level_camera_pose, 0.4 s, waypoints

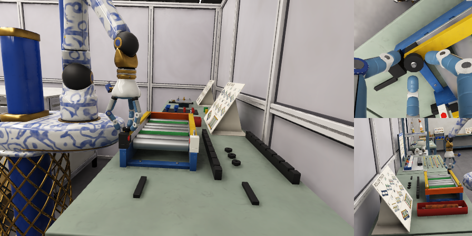R -157 161 673, 0 100 0, 91 0 41, 40, tips 0 -28 146, 24 14 146, -25 14 146. Base. Camera 286, 1 19 98, 100 -4 0
R461540418500600500591500541040t500500500i500500500m500500500 B500500500

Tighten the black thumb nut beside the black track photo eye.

R461541418500600500553500585040i499499500m500499500
